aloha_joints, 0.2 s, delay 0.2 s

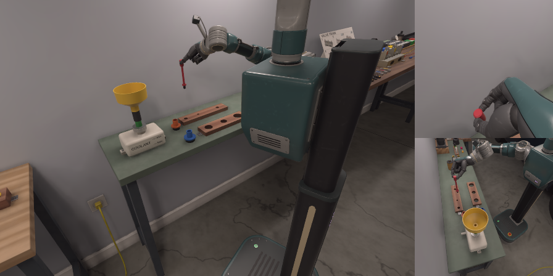R joints 70 57 -50 128 34 -94 131, 576 -192 1133, 70 40 -59, 49 -87 -1, 5, tips 16 32 124, 16 59 125, 7 45 62, -10 43 56, -22 41 51. Torso joints 660. Base. Camera -144 574 1389, 53 -66 -54, -80 -59 -6
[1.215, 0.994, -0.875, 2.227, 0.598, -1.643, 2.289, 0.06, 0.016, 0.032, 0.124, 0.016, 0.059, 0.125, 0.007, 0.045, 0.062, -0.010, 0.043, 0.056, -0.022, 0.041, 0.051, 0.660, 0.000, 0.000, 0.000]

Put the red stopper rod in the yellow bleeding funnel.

[1.406, 0.762, -0.857, 2.101, 0.702, -1.735, 2.181, 0.00, 0.017, 0.045, 0.120, 0.018, 0.047, 0.121, 0.007, 0.045, 0.063, -0.010, 0.043, 0.056, -0.021, 0.041, 0.052, 0.659, 0.000, 0.000, 0.000]
